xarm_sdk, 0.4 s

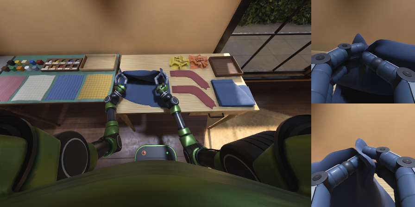R 657 -44 980, 96 1 29, 1 -100 0, 0, tips 0 -6 141, 12 7 144, -12 8 144. L 701 278 927, 96 1 28, 1 -100 0, 0, tips 0 4 140, 12 -6 144, -12 -7 145. Base. Head 0 62. Camera 98 1 1565, 47 0 -88, 0 -100 0
right.set_servo_cartesian([656.7, -44.0, 980.4, 0.0, -73.3, -179.4])
right.set_gripper_position(0)
right.move_thumb(0.0, -6.3, 140.8)
right.move_index(11.5, 7.1, 144.2)
right.move_middle(-11.5, 8.0, 144.2)
left.set_servo_cartesian([700.7, 277.7, 927.3, 0.6, -73.8, -179.9])
left.set_gripper_position(0)
left.move_thumb(0.0, 3.8, 140.4)
left.move_index(11.5, -6.1, 144.3)
left.move_middle(-11.5, -7.2, 144.7)
base.move(0.0, 0.0, 0.0)
head.move(-0.1, 62.0)

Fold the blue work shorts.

right.set_servo_cartesian([611.1, -44.7, 940.5, -0.1, -76.7, -179.4])
right.move_thumb(0.0, 15.2, 127.9)
right.move_index(11.5, -11.6, 134.7)
right.move_middle(-11.5, -10.9, 134.3)
left.set_servo_cartesian([675.1, 277.6, 907.4, 0.7, -78.3, -180.0])
left.move_thumb(0.0, -15.5, 128.2)
left.move_index(11.5, 12.4, 134.4)
left.move_middle(-11.5, 12.4, 134.1)
base.move(0.0, 0.1, 0.0)
